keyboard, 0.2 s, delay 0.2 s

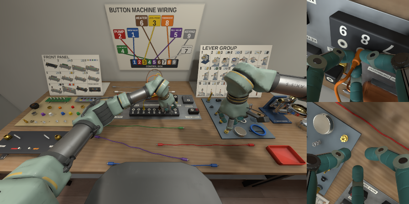R 338 397 291, 29 96 0, -96 29 0, 24, tips 0 -20 146, 18 10 147, -17 10 147. L 105 498 486, 33 90 29, -66 44 -61, 8, tips 0 11 143, 9 -8 144, -9 -9 145. Base. Head 0 42. Camera 547, 0 68 73, 100 0 0

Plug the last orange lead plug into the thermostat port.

L> r3 z4
